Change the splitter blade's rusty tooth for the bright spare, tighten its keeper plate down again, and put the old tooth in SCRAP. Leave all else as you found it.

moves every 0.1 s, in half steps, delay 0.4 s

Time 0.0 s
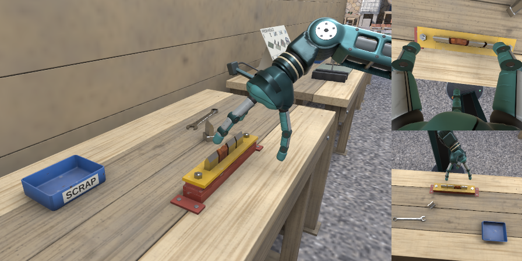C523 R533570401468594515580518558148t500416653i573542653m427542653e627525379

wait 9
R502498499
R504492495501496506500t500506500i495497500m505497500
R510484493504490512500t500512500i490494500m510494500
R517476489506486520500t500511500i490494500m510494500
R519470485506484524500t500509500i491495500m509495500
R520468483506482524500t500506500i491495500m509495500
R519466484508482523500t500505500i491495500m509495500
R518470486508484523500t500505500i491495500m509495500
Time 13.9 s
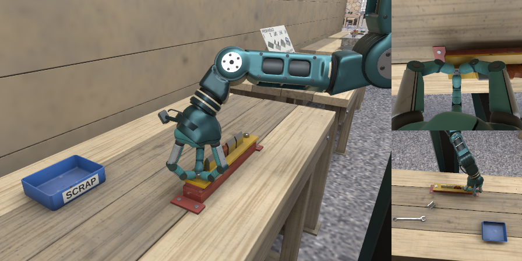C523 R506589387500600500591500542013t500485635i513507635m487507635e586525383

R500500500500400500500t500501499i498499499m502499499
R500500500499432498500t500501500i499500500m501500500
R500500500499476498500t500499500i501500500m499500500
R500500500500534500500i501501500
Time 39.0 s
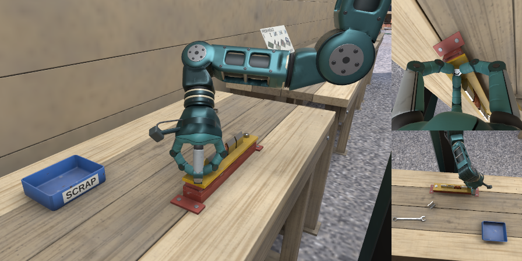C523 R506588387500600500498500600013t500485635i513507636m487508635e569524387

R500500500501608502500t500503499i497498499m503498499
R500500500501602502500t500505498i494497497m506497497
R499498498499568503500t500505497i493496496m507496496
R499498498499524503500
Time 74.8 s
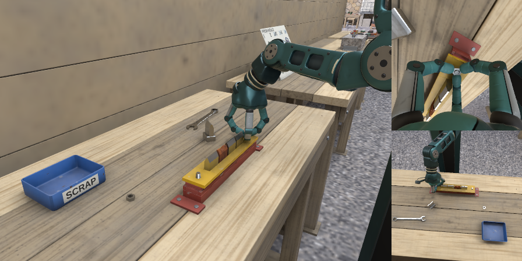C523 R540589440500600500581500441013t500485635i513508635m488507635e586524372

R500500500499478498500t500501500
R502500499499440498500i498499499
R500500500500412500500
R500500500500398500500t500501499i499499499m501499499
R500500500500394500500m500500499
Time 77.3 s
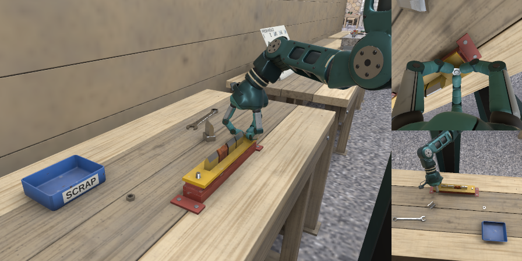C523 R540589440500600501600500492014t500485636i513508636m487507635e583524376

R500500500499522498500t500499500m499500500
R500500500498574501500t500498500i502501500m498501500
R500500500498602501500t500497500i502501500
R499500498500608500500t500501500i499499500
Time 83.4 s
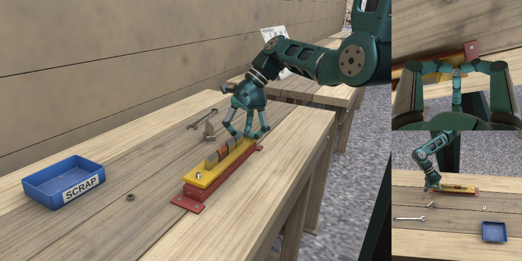C523 R540589440500600500599500512019t500482635i515509636m485509635e581525381

R500500500500496500500i496497497m504498498
R500500500500446500500t500502499i497498498m502499499
R500500500502412499500i497498499
R500500500502396499500m503498499
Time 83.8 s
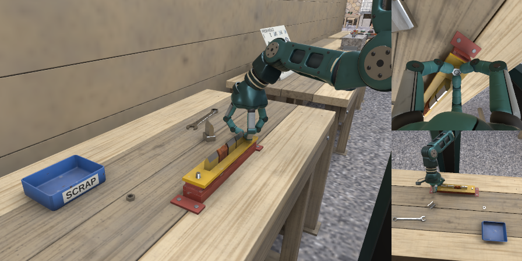C523 R540589440500600500584500446014t500484635i513508635m487507635e586524372

R500500500500392500500t500503499i496497498m504498498
R500500500499392498500i495497497
R500500500499406498500t500502499i497498498m502499499
R499500498498444501500t500500499i499500500m501500500
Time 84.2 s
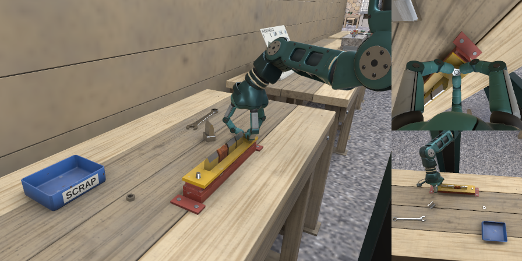C523 R540589440500600501596500473013t500485635i513508635m487507635e584524375

R499500498498492501500t500499500i501501500m499500500
R500500500500550500500t500498500i502501500m499501500
R500500500500590500500t500497500i502501500m498501500
R499500498500606500500t500497500i503501500m498501500
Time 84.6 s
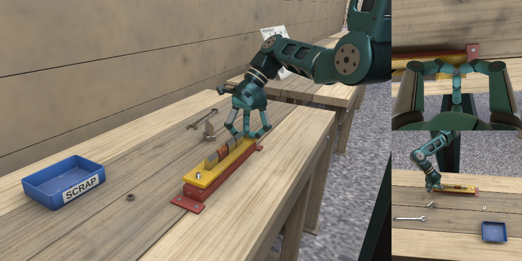C523 R540589440500600501589499546013t500485635i513507635m487507635e579525386

R499500498500606500500t500500501i500500501m500500501
R500500500500600500500t500503500i496498499m503498499
R500498500503590501500t500506498i493496497m506497497
R500498500503560501500t500506497i493496496m507496496
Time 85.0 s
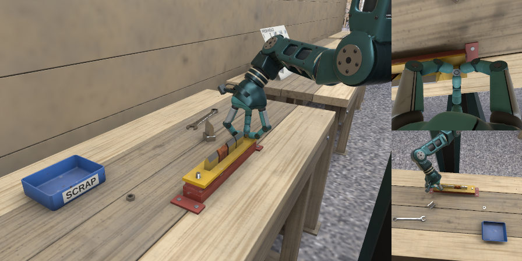C523 R540589440500600500598500522017t500483636i515509636m486508636e580525382

R500498500501522502500
R500500500500470500500
R500500500500426500500t500504498
R500500500500404500500t500503498i496498497m504498498
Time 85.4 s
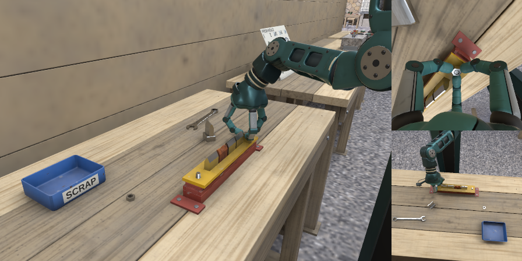C523 R540589440500600500587500451015t500484636i513508636m487508635e585524373

R500500500500394500500t500503499i496498498
R500500500500392500500i497498498m503498499
R498500501500394500500t500502499m502499499
R498498501500424500500t500501499i499499499m501499499
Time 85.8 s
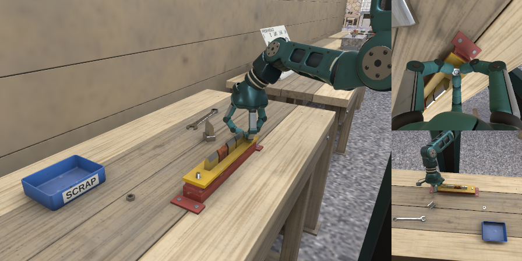C523 R540589440500600500594500465013t500485635i513507635m488507635e584524374

R500498500500466500500t500499500i501500500m500500499
R500500500499524498500m500500499
R499500498499574498500t500498500i502501500m499501500
R499500498500600500500t500497500i502501500m498501500
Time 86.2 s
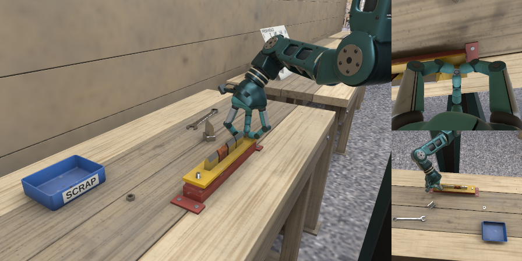C523 R540589440500600501592500540013t500485636i513508635m488507635e579525385

R499500498501606502500t500501501i501500501m499501501
R500500500501604502500t500503499i497498499m502499499
R500500500500598500500t500505498i494497497m505497498
R500500500500576500500t500505497i493496496m507496496
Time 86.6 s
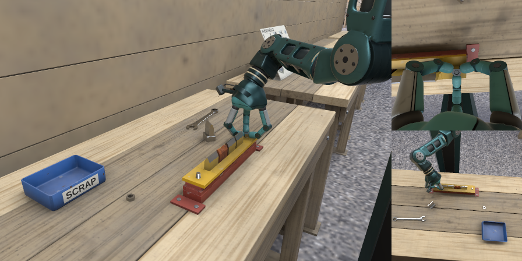C523 R540589440501600500595499531016t500483636i514508636m486508635e580525384

R500500500503544501500
R502500499503496501500t500504498
R502498499502444499500t500502499i497498498m502499499
R500500500501412497500
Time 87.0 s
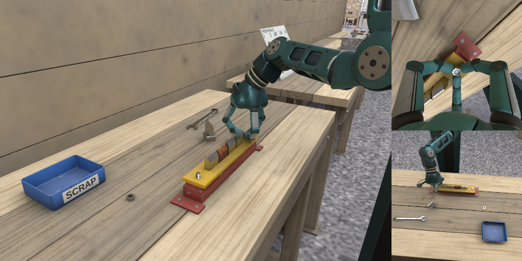C523 R540589440500600499591499458015t500484636i514508636m487508635e585524374

R500500500500398500500t500502499i498498499
R500500500498394501500
R500500500500392500500
R500500500500406500500t500501499i498499499m501499499
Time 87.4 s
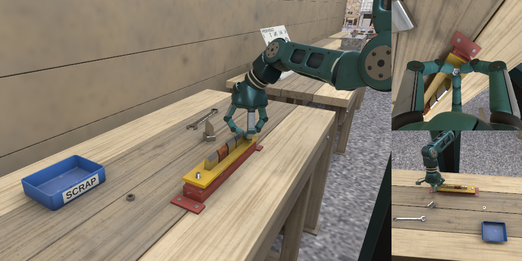C523 R540589440500600500590500457013t500485636i513508635m488507635e585524373

R500500500498442501500t500501500i499500500m501500500
R500500500498492501500t500499500i501500500m499500500
R500500500499550498500t500498500i502501500m499501500
R500500500499592498500t500497500i502501500m498501500
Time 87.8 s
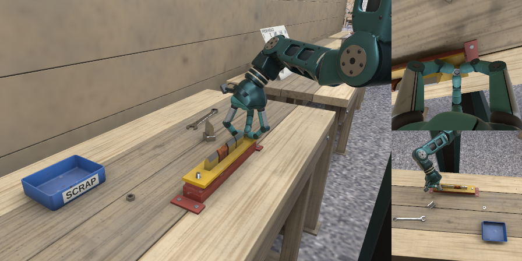C523 R540589440500600501595500531014t500485636i514508636m487507635e580525383

R500500500500606500500t500497500i503502500m498501500
R499498498501606502500t500501500i499500500m500500501
R499498498503600501500t500504499i496498498m503498499
R500500500502590499500t500506498i493496497m506496497
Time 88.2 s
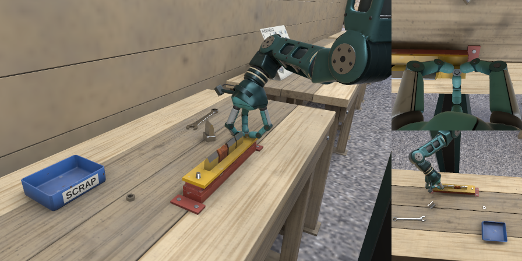C523 R540589440500600500592500540016t500484636i514508636m486508635e579525385

R500500500501560502500t500505497i493496496m506496496
R500500500501528502500t500505498
Rt500503498i496498498m504498498
R499498498500502500500t500502499i497499499m503498499
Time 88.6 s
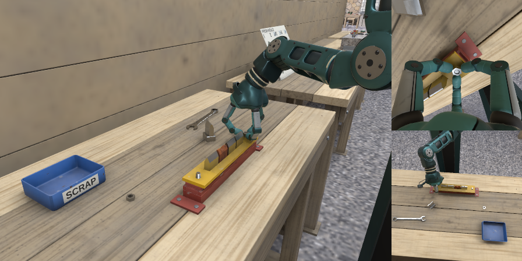C523 R540588440500600500594500465017t500483636i515509636m486508636e584524374

Ri498499499m502499499
R500500500
R500500500500494500500t500501499i499499499m501499499
R500500500499460498500
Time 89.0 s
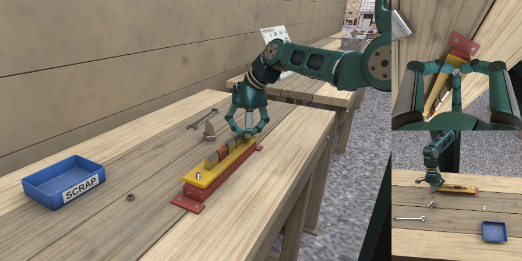C523 R540589440500600500580500441013t500485636i513507635m487507635e587524372

R500500500499424498500
R500500500500402500500
R500500500501394502500t500502499i498499499
R500500500500392500500t500503498i497498498m503498498
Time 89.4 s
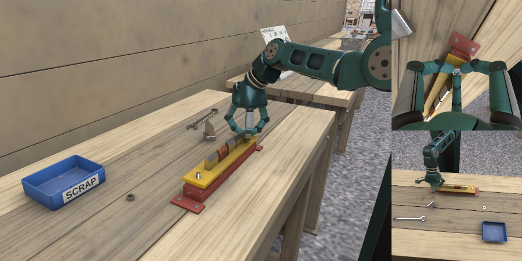C523 R540588440500600500583500444014t500484636i513508636m487507635e586524372

R500500500500396500500
R500500500500424500500t500501499i499499499m501499499
R500500500500464500500t500499500i501500500m499500500
R500500500499522498500t500498500i501501500m499501500
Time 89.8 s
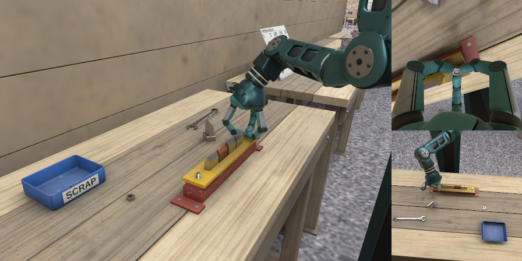C523 R540588440500600501599500512014t500485636i514508636m487507635e582525379

R500500500497576499500t500498500i502501500m498501500
R499500498498602501500t500497500i503501500m498501500
R499500498501608502500t500501501i499500501m499501501
R500500500503604501500t500502500i498499500m501499500
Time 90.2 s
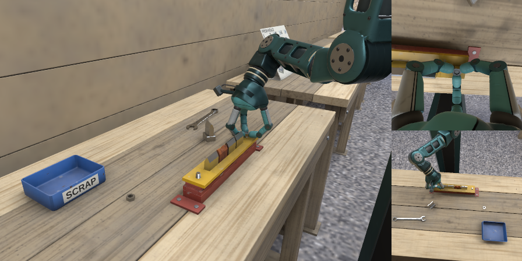C523 R540588440500600501585500552015t500484636i514508636m486508635e579525387

R500500500502598499500t500504499i495497498m504497498
R500500500500576500500t500505497i493496496m507496496
R500500500501542502500
R500500500503496501500t500504498
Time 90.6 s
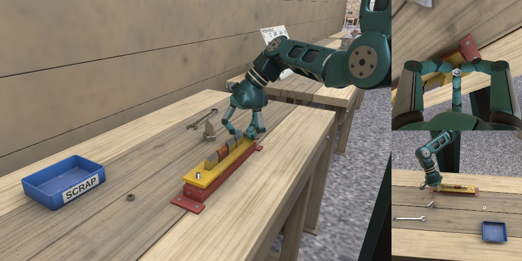C523 R540589440500600500598500482019t500482636i516509636m485509636e582525378

R500500500502446499500t500502499i497498498m503498499
R500500500499412498500
R500500500500396500500
R500500500500392500500
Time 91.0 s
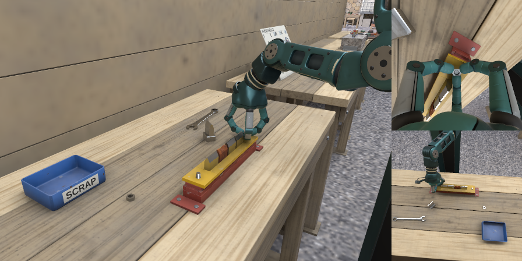C523 R540589440500600500582500442013t500485635i513507635m487507635e586524372

R500500500500392500500
R500500500500408500500i498499499m502499499
R500500500498444501500t500501500i499500500m501500500
R500500500497492499500t500499500i501500500m499500500
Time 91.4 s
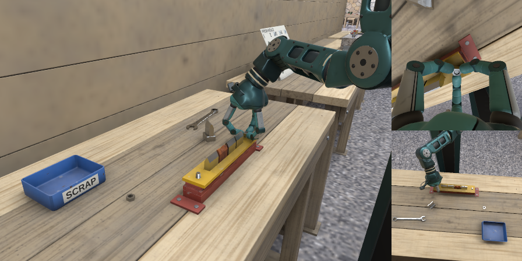C523 R540589440500600501600500502013t500485636i513508635m488507635e582525377

R500500500499550498500t500498500i501501500m499501500
R499500498500590500500t500497500i502501500m498501500
R499500498501606502500t500497500i503502500m498501500
R500500500501606502500t500501500i499500500m501500500
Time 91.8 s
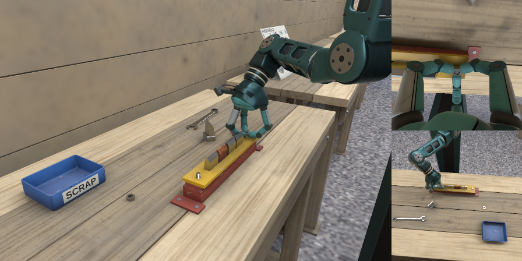C523 R540589440499600500585500553014t500485636i514508636m487507635e579525387

R500500500500600500500t500504499i496498498m504498498
R500498500502590499500t500506498i493496497m506496497
R498498501503560501500t500505497i493496496m506496496
R500500500501522502500m505497497
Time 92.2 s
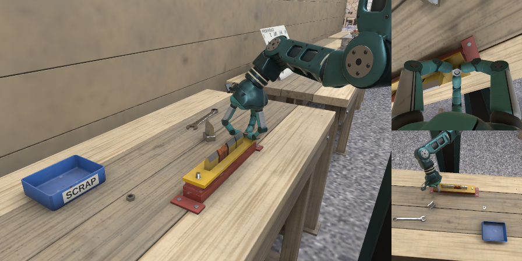C523 R540589440500600500600500492020t500481636i516509636m485509636e582525379

R500500500500470500500t500504498i495497497
R500500500500426500500
R500498500500402500500
R500500500500394500500i496498498
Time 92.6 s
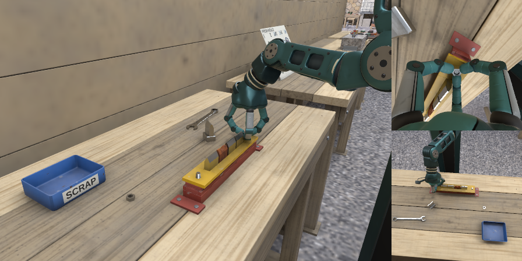C523 R540589440500600500582500442013t500485635i513507635m488507635e586524372

R500500500500392500500t500503498m504498498
R500498500500394500500t500502499i497498499m503498499
R497498499500424500500t500501499i499499499m501499499
R497500499500466500500t500499500i500500499m500500499
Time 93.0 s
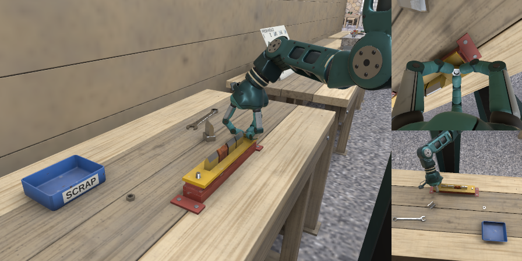C523 R540589440500600500600500492013t500485636i513507635m488507635e583524376

R500500500499524498500i501500500m499500500
R500500500499574498500t500498500i501501500m499501500
R499500498500602500500t500497500i502501500m498501500
R499500498501608502500t500500501i500500501m499501501
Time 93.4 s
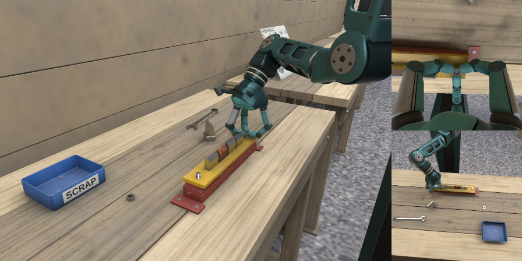C523 R540588440499600501585500553014t500485636i513508636m487508635e579525387

R502500499501604502500t500502500i498499500m502499500
R502500499501598502500t500505499i495497498m505497498
R500500500503576501500t500506497i493496496m507496496
R498498501503542501500
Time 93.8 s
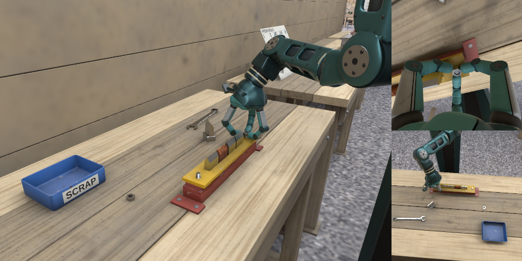C523 R540589440501600500600499502019t500482636i515509636m485509636e581525381

R500498500500496500500i495497497m504498498
R500500500499446498500t500502499i497498498m502499499
R500500500502412499500t500501499i498499499m501499500
R500500500500396500500
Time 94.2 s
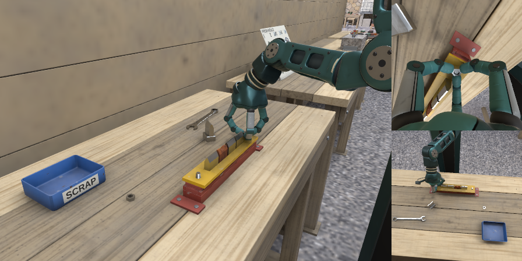C523 R540589440500600500583500444013t500485636i513508636m488507635e586524372

R500500500500392500500
R500500500500392500500
R500500500500408500500t500501500i499499500m501500500
R498500501498444501500t500501500i499500500
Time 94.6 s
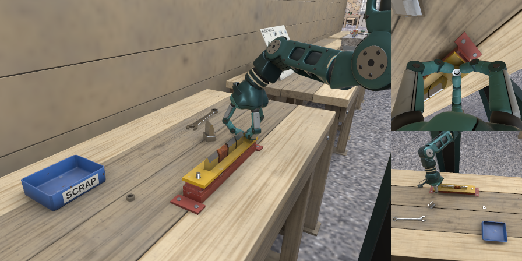C523 R540589440500600501598500482014t500485636i513508636m487507635e584524375

R500500500497492499500t500499500i501500500m499500500
R500500500499550498500t500498500i501501500m499501500
R499500498500590500500t500497500i502501500m498501500
R499500498500606500500t500497500i503502500m498501500
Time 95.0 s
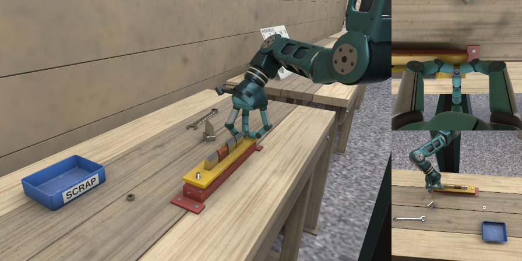C523 R540589440499600501586500550014t500484636i514508636m487507636e579525386

R500500500500606500500t500502499i498499499m501499499
R500500500503600501500t500505499i495497498m505497498
R500498500503590501500t500507497i492495496m507496496
R499498498501560502500i493496496m507496496
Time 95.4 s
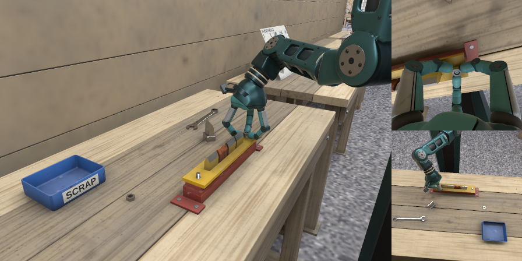C523 R540589440500600500599500512019t500482636i515509637m485509636e580525382

R500498500501528502500
R500498500i495497497m504497498
R498498501500502500500t500503498m504498498
Rt500501499i498499499m502499499
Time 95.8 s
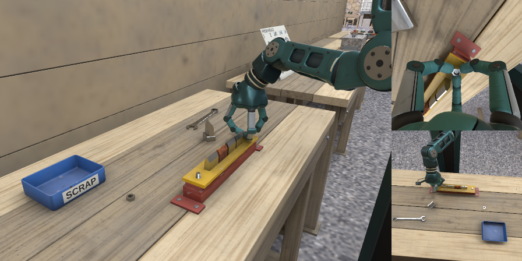C523 R540589440500600500584500446013t500485636i513507636m487507635e585524373

Ri499499499m501499499
R500500500500494500500
R500500500501460497500
R500500500501424497500
R500500500500402500500
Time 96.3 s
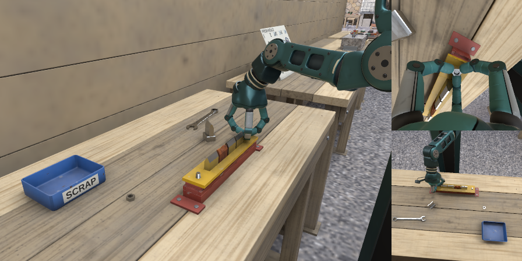C523 R540588440500600500580500440013t500485636i513507636m487507636e587524372

R500500500498396501500
R500500500500392500500t500502499i497498498m502498499
R500500500500394500500
R500500500500424500500t500501500i499499500m501499500
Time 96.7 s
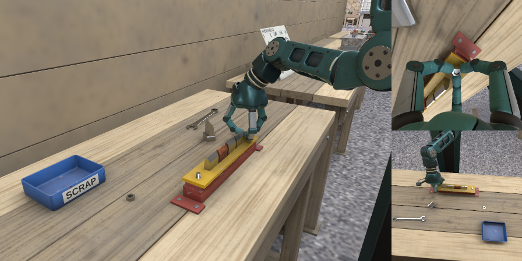C523 R540588440501600501594500465014t500484636i514508636m487508636e584524374

R500500500497464499500t500499500i501500500m499500500
R500500500499522498500t500498500i501501500m499501500
R500500500500574500500t500498500i502501500m498501500
R499500498500602500500t500497500i503502500m498501500
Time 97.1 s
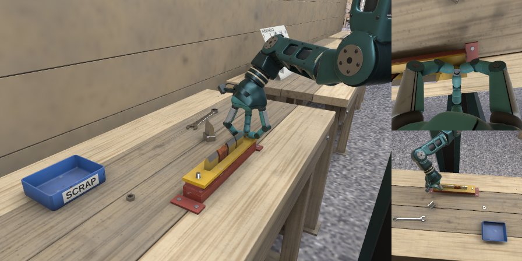C523 R540588440500600501592500540014t500485636i513508636m487507636e579525385

R501500497500608500500t500501500i499499500m500500501
R501500497501606502500i497498499m502499499
R500500500501600502500t500505498i494497497m505497497
R498500501501576502500t500506497i493496495m507496495
